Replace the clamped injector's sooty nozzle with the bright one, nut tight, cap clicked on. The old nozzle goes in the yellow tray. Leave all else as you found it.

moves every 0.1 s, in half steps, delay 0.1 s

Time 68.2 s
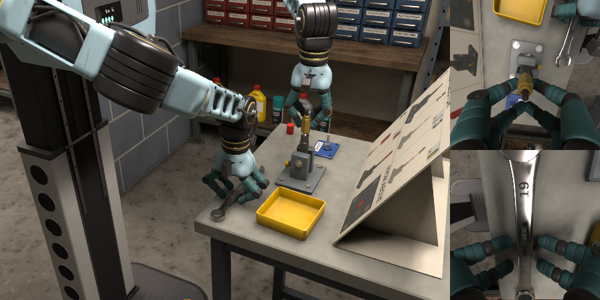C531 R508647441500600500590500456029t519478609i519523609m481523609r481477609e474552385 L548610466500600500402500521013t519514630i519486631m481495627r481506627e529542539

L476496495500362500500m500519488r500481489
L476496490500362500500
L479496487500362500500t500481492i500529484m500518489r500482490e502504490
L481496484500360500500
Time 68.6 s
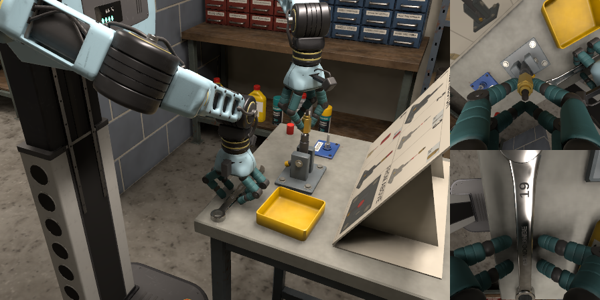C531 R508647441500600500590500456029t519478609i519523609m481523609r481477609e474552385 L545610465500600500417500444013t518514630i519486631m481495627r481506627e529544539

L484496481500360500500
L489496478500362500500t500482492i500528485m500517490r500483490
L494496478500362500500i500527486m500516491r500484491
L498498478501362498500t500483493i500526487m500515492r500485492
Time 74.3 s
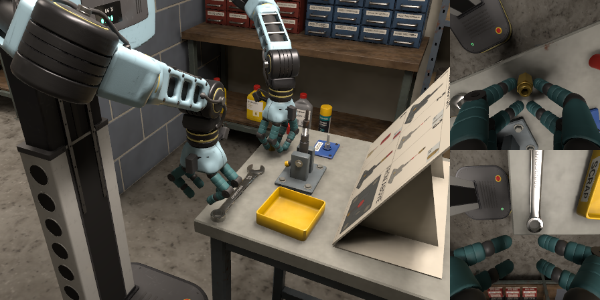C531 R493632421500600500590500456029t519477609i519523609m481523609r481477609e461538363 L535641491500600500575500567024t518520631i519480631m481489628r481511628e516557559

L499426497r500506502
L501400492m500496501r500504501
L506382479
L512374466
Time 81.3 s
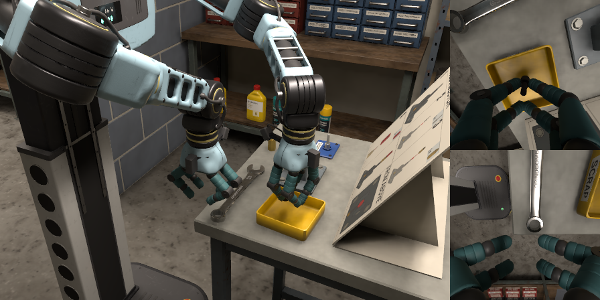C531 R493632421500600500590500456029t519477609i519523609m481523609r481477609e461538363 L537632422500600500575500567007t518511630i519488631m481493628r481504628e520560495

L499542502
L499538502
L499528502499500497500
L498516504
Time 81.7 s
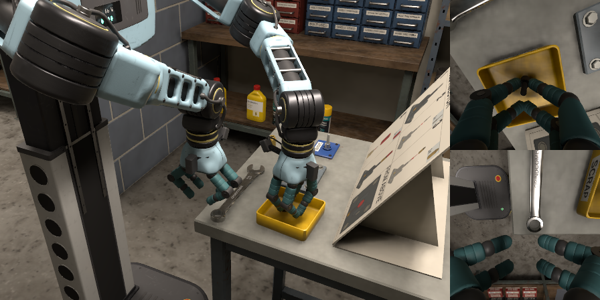C531 R493632421500600500590500456029t519477609i519523609m481523609r481477609e461538363 L537639422499600500575500567007t518511630i519488631m481493628r481504628e518563494

hold
Lt501486494i499527485m500516491r500484490
hold
hold
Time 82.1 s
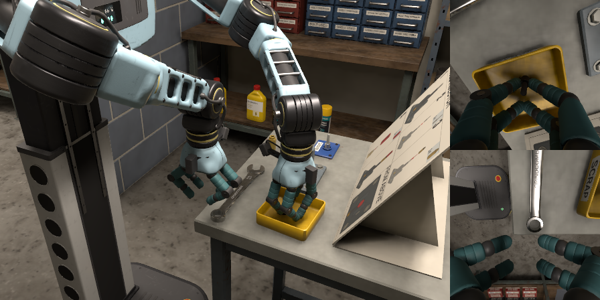C531 R493632421500600500590500456029t519477609i519523609m481523609r481477609e461538363 L537640422500600500575500567007t519511630i519488631m481493628r481504628e517564494

Lt500492497i500514494m500509496r500492496
Lt499500500i500499500m500501500r500500501
L497498501t499502500i500498500m500498500r500502500
Lt500504500i500496500m500496500r500504500
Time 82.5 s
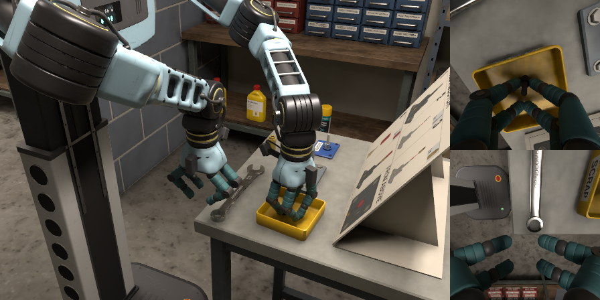C531 R493632421500600500590500456029t519477609i519523609m481523609r481477609e461538363 L537640422500600500575500567010t518513631i519486631m481492629r481505629e517564494

Lt500508500i500492500m500491501r500511501
L499496502t500509500i500492500m500490502r500513502
L499480502t500505500i500495500m500491502r500512502
L498460504m500494501
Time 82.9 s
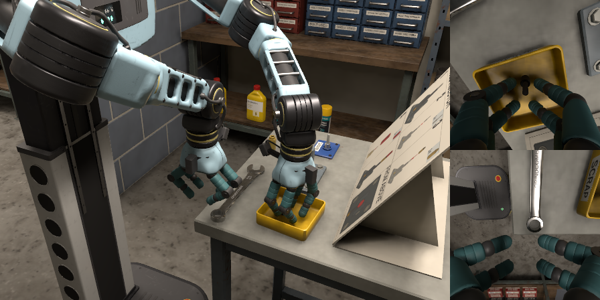C531 R493632421500600500590500456029t519477609i519523609m481523609r481477609e461538363 L537640422500600500575500567026t518521631i519479631m481484630r481515630e517564493

L501428509m500496501r500504501
L505402519r500503500
L513388538r500502500
L520386558501500503500
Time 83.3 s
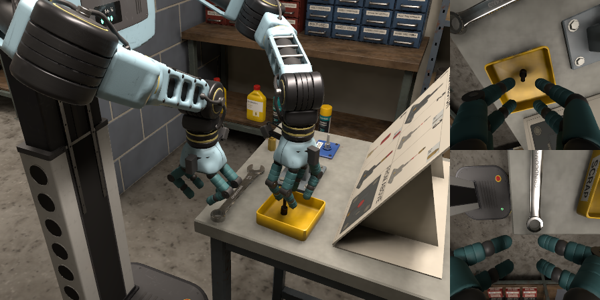C531 R493632421500600501590500456029t519477609i519523609m481523609r481477609e461538363 L538628424501600499575500567027t518522631i519479631m481479631r481521631e521560497

L528392576
L534398587
L540412598
L545428607
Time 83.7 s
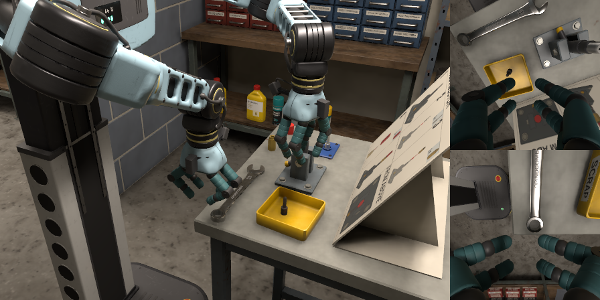C531 R493632421500600500590500456029t519477609i519523609m481523609r481477609e461538363 L542610436501600499575500567027t518522631i519479631m481479631r481522631e528553510

L553452614
L557472620
L563488622
L563498622
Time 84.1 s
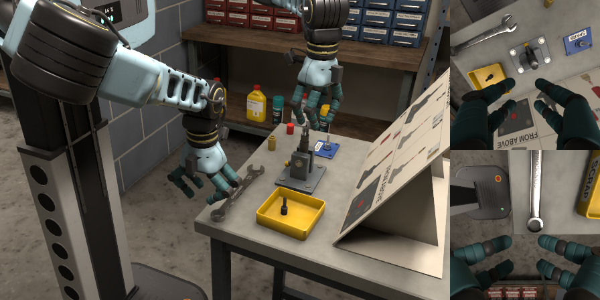C531 R493632421500600500590500456029t519477609i519523609m481523609r481477609e461538363 L551602455500600499575500567027t518522631i519479631m481479631r481522631e530549527

L564514619
L562530614
L559554604
L555574593
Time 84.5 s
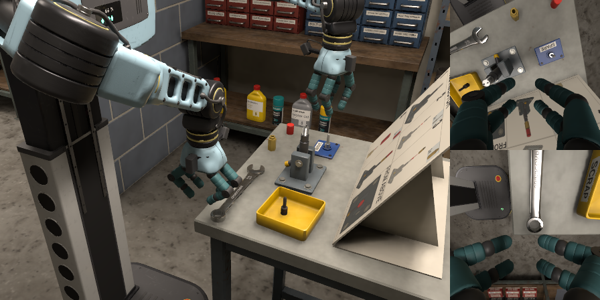C531 R493632421500600500590500456029t519477609i519523609m481523609r481477609e461538363 L563605475500600499575501567027t518522631i519479631m481479631r481522631e528548541

L546586577
L538588561
L525582540
L514574525
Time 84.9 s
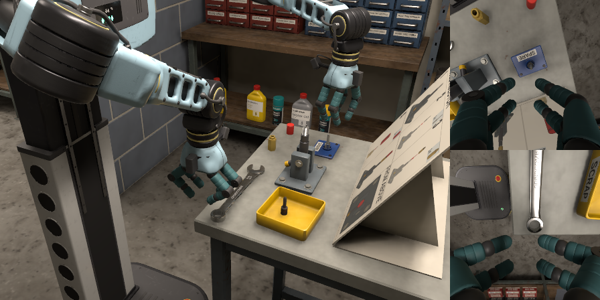C531 R493632421500600500590500456029t519477609i519523609m481523609r481477609e461538363 L571619488499600500575501567027t518522631i519479631m481479631r481522631e525551547

L504556512
L500540504
hold
hold
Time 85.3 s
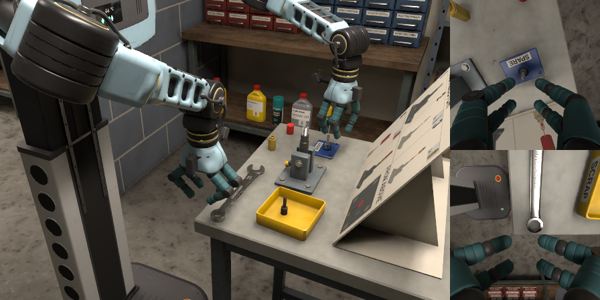C531 R493632421500600500590500456029t519477609i519523609m481523609r481477609e461538363 L572629490499600500575500567027t518522631i519479631m481479631r481522631e524554546

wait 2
L498500499
L498502499
L494514498
L493526497
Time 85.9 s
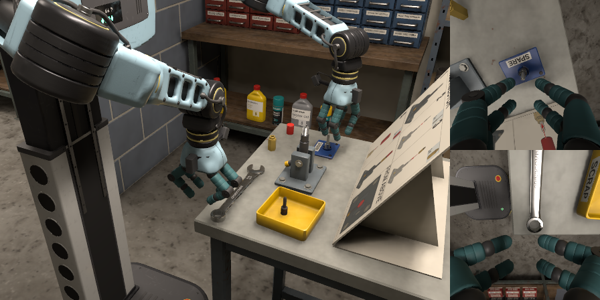C531 R493632421500600500590500456029t519477609i519523609m481523609r481477609e461538363 L572629490500600500575500567027t518522631i519479631m481479631r481522631e524555546

L493542497e502508486
L496548498e500512485
L496542498
L497532501
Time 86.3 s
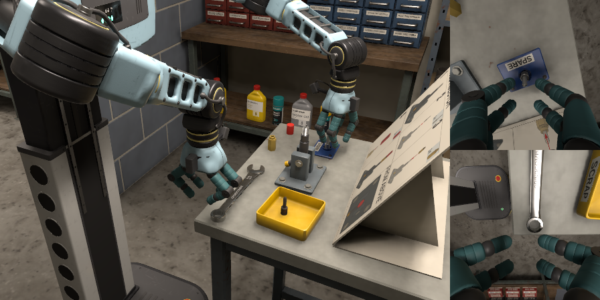C531 R493632421500600500590500456029t519477609i519523609m481523609r481477609e461538363 L572635489500600500575500567027t518522631i519479631m481479631r481522631e524556544

L497516501
hold
hold
hold
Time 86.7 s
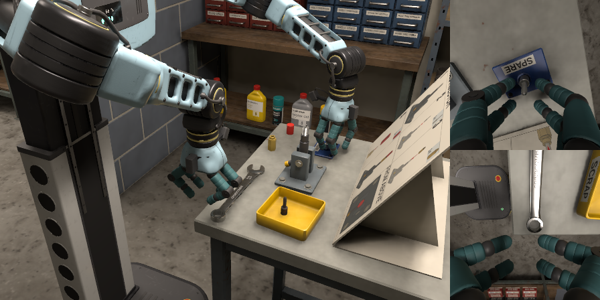C531 R493632421500600500590500456029t519477609i519523609m481523609r481477609e461538363 L572640490500600500575500567027t518522631i519479631m481479631r481522631e524558543

hold
hold
L497498497
hold
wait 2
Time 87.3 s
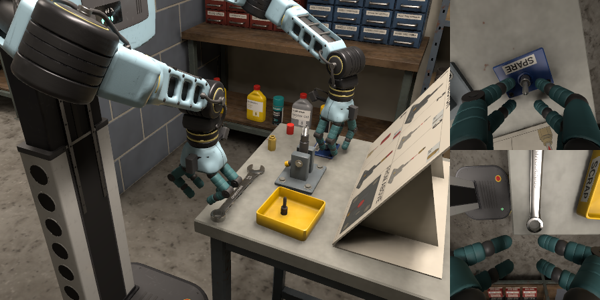C531 R493632421500600500590500456029t519477609i519523609m481523609r481477609e461538363 L571640489500600500575500567027t518522631i519479631m481479631r481522631e524558543

L497498501t500495500i500506500m500506500r500495500
Lt500489500m500510500r500489500
Li500506500m500505500
Lt500496500i500506500m500506500r500496500
Li500502499m500502499
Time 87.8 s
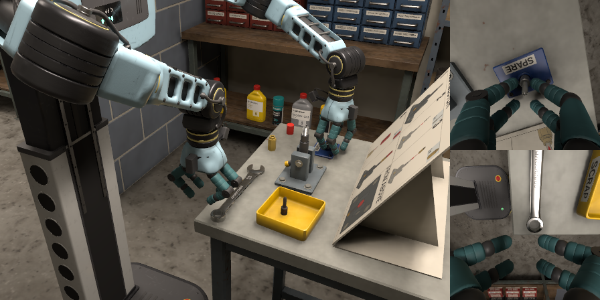C531 R493632421500600500590500456029t519477609i519523609m481523609r481477609e461538363 L571640489500600500575500567013t518513631i519484631m481486631r481514631e524558543

L496500500t500492496i500515494m500515494r500488495
Lt500483491i500525486m500525486r500476487
L497498501t500478488i500531481m500530481r500470481
L497490501i500530482m500523484r500476484
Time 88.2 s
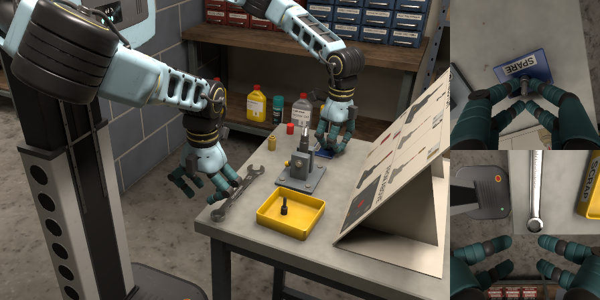C531 R493632421500600500590500456029t519477609i519523609m481523609r481477609e461538363 L571640489500600500575500567008t518511630i519487630m481495628r481506628e524558543

L497480501t500479489i500532481m500524484r500475484
L498462499i500533480m500525483r500474483
L496442498i500533479r500474482
L493414491
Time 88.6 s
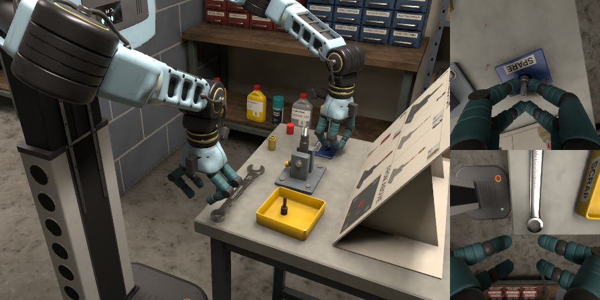C531 R493632421500600500590500456029t519477609i519523609m481523609r481477609e461538363 L571637490500600500575500567007t518510629i519487630m481496627r481506628e524557544

L486392481r500475483
L476382464500500500500
L465380449
L456386437
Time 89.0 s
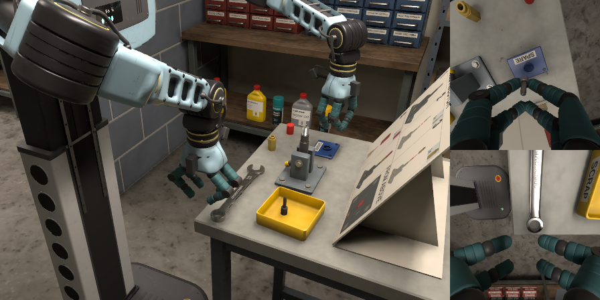C531 R493632421500600500590500456029t519477609i519523609m481523609r481477609e461538363 L570621487500600500575500567007t518510629i519487630m481496627r481506628e524551547

L452390431
L444406419
L437426410
L435456405
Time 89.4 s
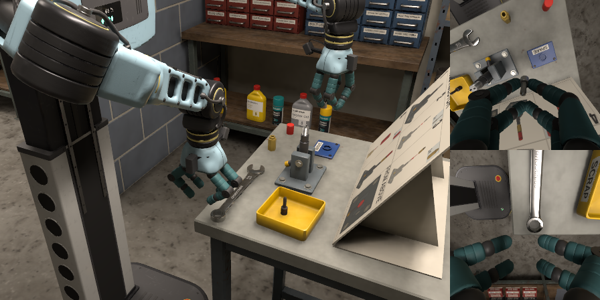C531 R493632421500600500590500456029t519477609i519523609m481523609r481477609e461538363 L562603476501600500574500567007t518510629i519487630m481496627r481506628e527547544

L437484410
L451514430
L467536454
L483542478
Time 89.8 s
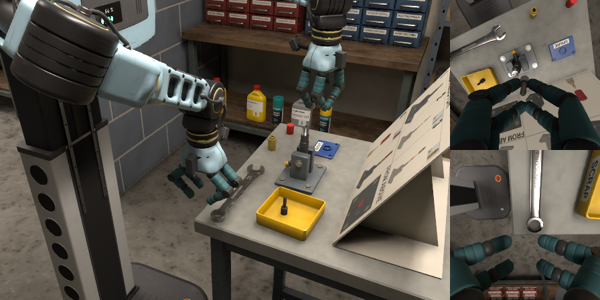C531 R493632421500600500590500456029t519477609i519523609m481523609r481477609e461538363 L553599460500600500575500567007t518510629i519487630m481496627r481506628e530547533

L492534493
L494520500
hold
L497502501
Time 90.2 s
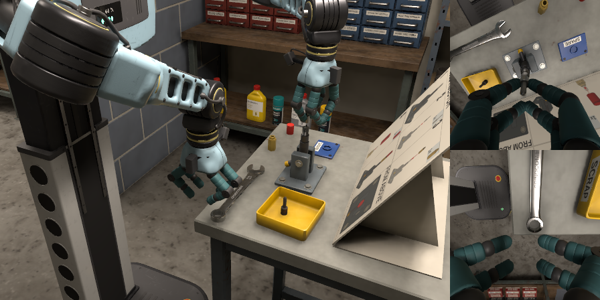C531 R493632421500600500590500456029t519477609i519523609m481523609r481477609e461538363 L551605458500600500574500567007t518510629i519487630m481496627r481506628e529550531

hold
hold
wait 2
L498498504
L498500504
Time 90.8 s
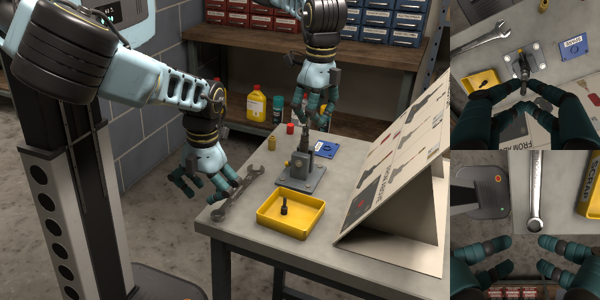C531 R493632421500600500590500456029t519477609i519523609m481523609r481477609e461538363 L551605458500600500575500567007t518510629i519487630m481496627r481506628e529550531

L499502502
L499504502
L497506501
L497506501
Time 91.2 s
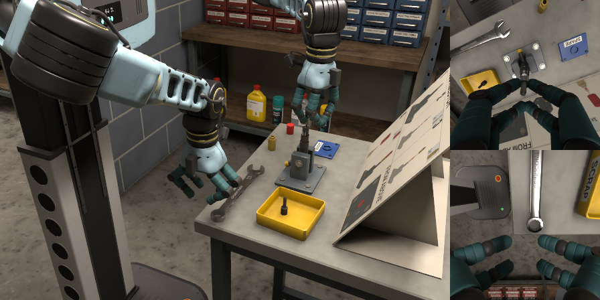C531 R493632421500600500590500456029t519477609i519523609m481523609r481477609e461538363 L551606458500600500575500567007t518510629i519487630m481496627r481506628e529550532

L497506501
L498506499
L498506499
L497506501
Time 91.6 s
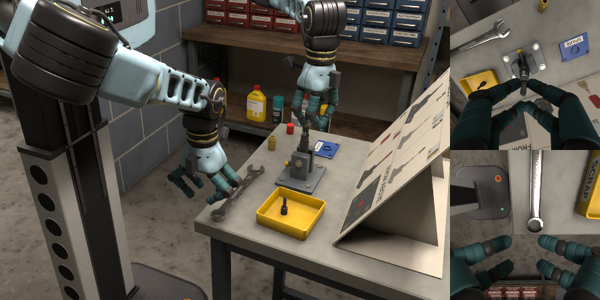C531 R493632421500600500590500456029t519477609i519523609m481523609r481477609e461538363 L551607458500600500575500567007t518510629i519487630m481496627r481506628e529551532

L497506501
L497506501
L497506501
L497498501
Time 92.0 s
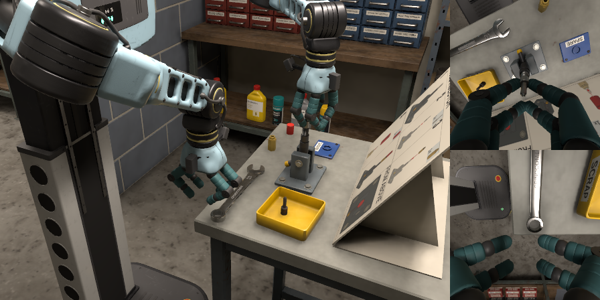C531 R493632421500600500590500456029t519477609i519523609m481523609r481477609e461538363 L551608458500600500575500567007t518511629i519487630m481496627r481506628e529551531

hold
hold
hold
hold
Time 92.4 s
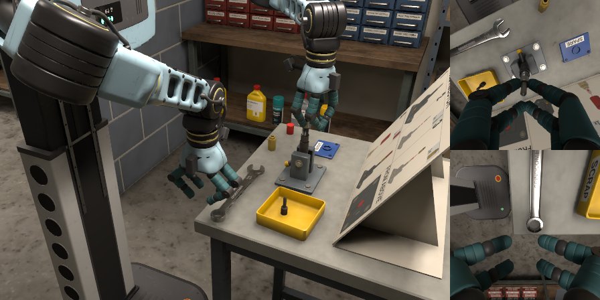C531 R493632421500600500590500456029t519477609i519523609m481523609r481477609e461538363 L551608458500600500575500567007t518511629i519488630m481496627r481506628e529551531

hold
R507500514 Lt500482491i500529483m500522486r500478486
R517504526 Lt500492497i500513495m500510495r500490495
R531506545 Lt500501500i500499500m500499500r500501500
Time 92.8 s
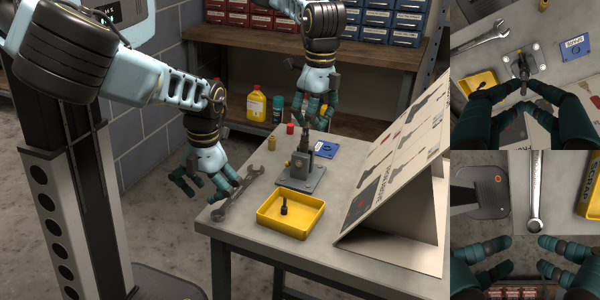C531 R494632422500600500590500456029t519477609i519523609m481523609r481477609e461539364 L551608458500600500575500567007t518511629i519487630m481496628r481506628e529551532

R540508555 Lt500503500i500497500m500497500r500503500
R544508563 Lt500504500i500496500m500496500r500504500
R545508564 L497498501t500510500i500491500m500488501r500511501
R542508560e539514557 L498482499t500509501i500491500m500487502r500512502
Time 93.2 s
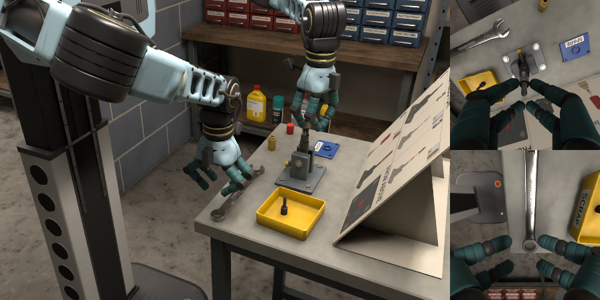C531 R501634431500600500590500456029t519477609i519523609m481523609r481477609e467542371 L551608458500600500575500567015t518515630i519484631m481492628r481509628e529551531

R538508554 L497462501i500495500m500488502r500511502
R528506542 L497432501i500498500m500492502r500507502
R518504531 L493416508
R508500516 L484422530
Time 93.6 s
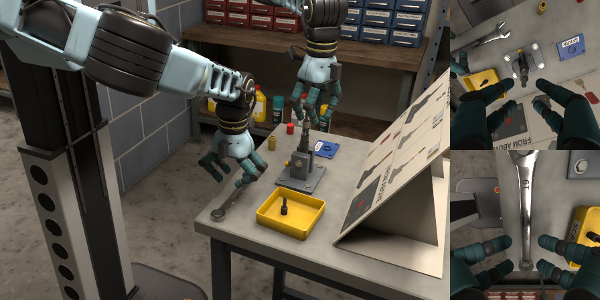C531 R507635440499600500590500456029t519477609i519523609m481523609r481477609e474544380 L551601458500600500575500567029t518522631i519477631m481479630r481521631e529549532

L471444555r500502500
L457478586r500501500
L450510603m500499500
L449548605
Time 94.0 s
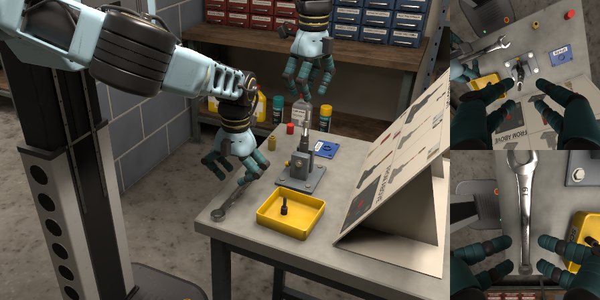C531 R508635441500600500590500456029t519477609i519523609m481523609r481477609e474545382 L546592468501600499575500567029t518523631i519477631m481478631r481523631e529545540

L454578593
L460602577
R499500497 L466614564
L473614552
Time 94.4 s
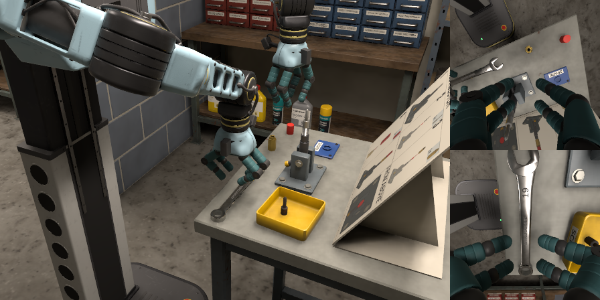C531 R508635441500600500590500456029t519477609i519523609m481523609r481477609e474545382 L539606483501600499575500567029t518523631i519477631m481477631r481523631e521547556

L476606542
L482592529
L488576519
L493558508
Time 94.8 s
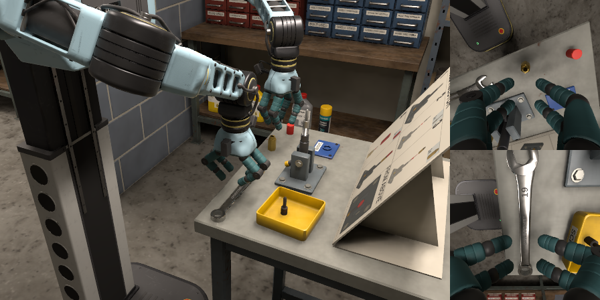C531 R508635441500600500590500456029t519477609i519523609m481523609r481477609e474545382 L536624490500600500575500567029t518523631i519477631m481477631r481523631e516551562

L495540502
L496522498
hold
L498500499
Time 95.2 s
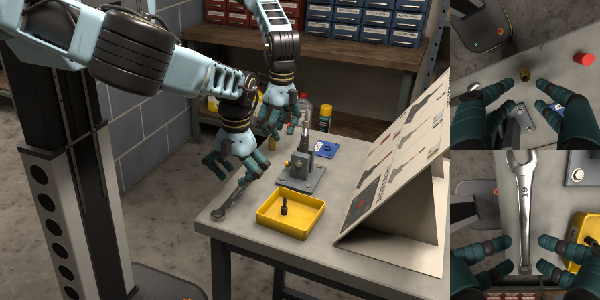C531 R508635441500600500590500456029t519477609i519523609m481523609r481477609e474545382 L535630491500600500575500567029t518523631i519477631m481477631r481523631e516554562

hold
hold
L498512499
L498528499
L496544498e505510487
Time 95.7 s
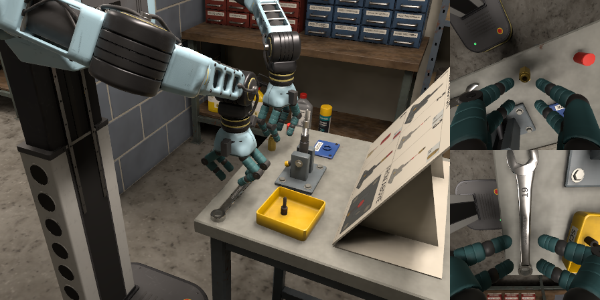C531 R508635441500600500590500456029t519477609i519523609m481523609r481477609e474545382 L535632491500600500575500567029t518523631i519477631m481477631r481523631e516554562

L496548498e503514488
L496542498e503512488
L497530501
L497516501
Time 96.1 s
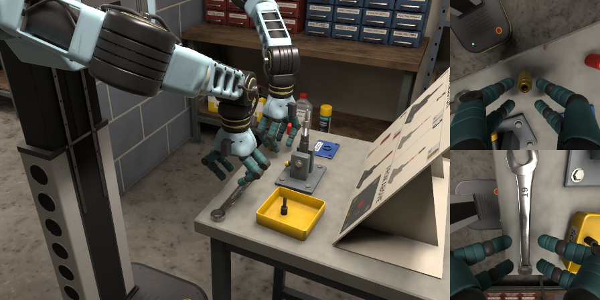C531 R508635441500600500590500456029t519477609i519523609m481523609r481477609e474545382 L535639491500600500575500567029t518523631i519477631m481477631r481523631e516556560

hold
L498502499
hold
hold
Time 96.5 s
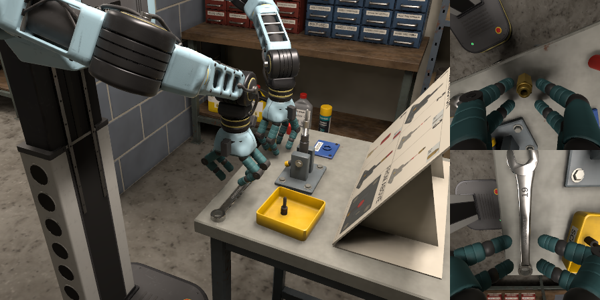C531 R508635441500600500590500456029t519477609i519523609m481523609r481477609e474545382 L535641491500600500575500567029t518523631i519477631m481477631r481523631e516557559

hold
R498514499500498500500 L494498498500510500500t500491500i500510500m500510500r500495500
R497530501 L493496495500516500500
R497548501500496500500 L495498496500516500500t500496500i500504500m500505500r500495500
R497554501 L496498498t500499500i500501500m500504500r500495500
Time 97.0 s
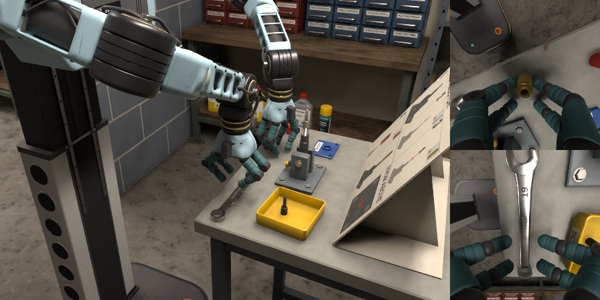C531 R508637441500600500590500457029t519477609i519523609m481523609r481477609e474546383 L535641491500600500577500564018t518517631i519483631m481483631r481520631e516557559

R496550498 Lt500501500i500499500r500495500
R496540498 Lt500495499i500508498m500507498r500494498
R496526498 Lt501486494i500523490m500520490r500480491
R498516499 L496496498t501477488i500534480m500531480r500470481
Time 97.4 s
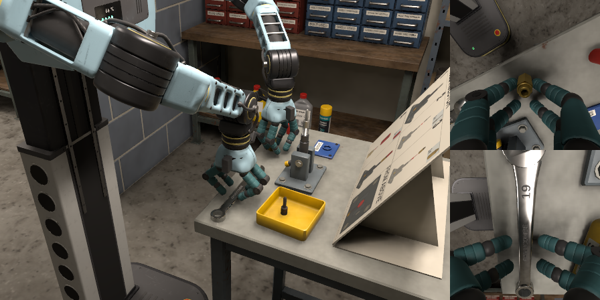C531 R508646441500600500591500458029t519477609i519523609m481523609r481477609e474552385 L535641491500600500580500560017t518516631i519483631m481487631r481514631e516557559

L498486499i500533480m500526483
L498468499t500480490i500532481m500521487r500479487
L498438499t499481491i500531482m500520488r500481488
L500410496r500481489
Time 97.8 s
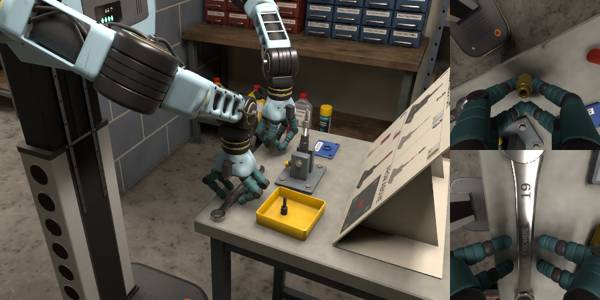C531 R508648441500600500591500458029t519477609i519523609m481522609r481477609e474553386 L535639491500600500580500561012t519514630i519485631m481496627r481506627e516556560

L505386487500494500500i500531483m500519489
L509374478500486500500
L516370466500478500500t500482492i500530483r500481489
R496502498m500501500 L522372457502474501500m500518489r500482489
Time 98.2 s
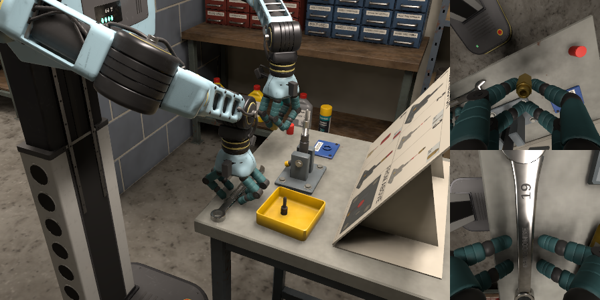C531 R508648441500600500591500458029t519477609i519523609m481522609r481477609e474553386 L536622489500600499578500563012t518514630i519485631m481496627r481506627e517551562

L526372452502470501500i500529484m500517490r500482490e535470460
L527376448502468501500t501483492r500483490
L532384437500466500500t501483493i500528485m500516490r500483491
Rm500501501 L537400424500466500500
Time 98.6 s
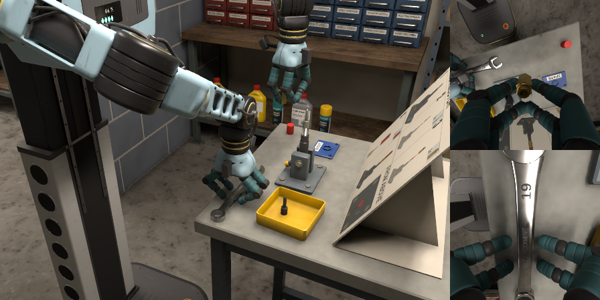C531 R508648441500600500591500458029t519477609i519523609m481523609r481478609e474553386 L540601482500600500566500575013t518514630i519485631m481496627r481506627e522546556

Rt500500501r500500501 L543428410500468500500t500484493m500516491r500484491
L543458403500470500500i500527486m500515491
L537498414500476500500r500485491
R498502499 L530530432499482497500t500484494i501526487m500514492r500485492
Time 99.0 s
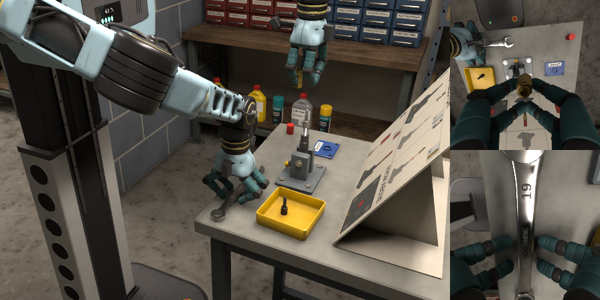C531 R508648441500600500591500458029t519478609i519523609m481523609r481478609e474553386 L547587468500600500551500586013t519514630i519485631m481496627r481507628e529544541

Rm500500501 L517552459499490497500
Rr500499501 L508558481499494497500
L500552494t500485494i501525488m500513493r500486493
L498542499t500486494i501524488m500512493r500487493
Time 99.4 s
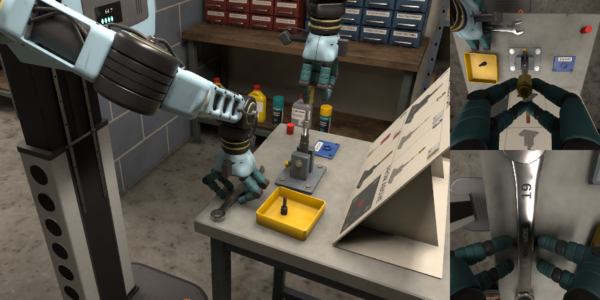C531 R508648441500600500591500458029t519478609i519523609m481523609r481478609e474553386 L552593459500600500544500590013t519514630i519485631m481496627r481507628e530546532

Lt500487494i501523489m500511494r500489494
L497510501t500487495i501522490m500510495r500489495
Rt500499500 Li501522490r500490495
Li501522490
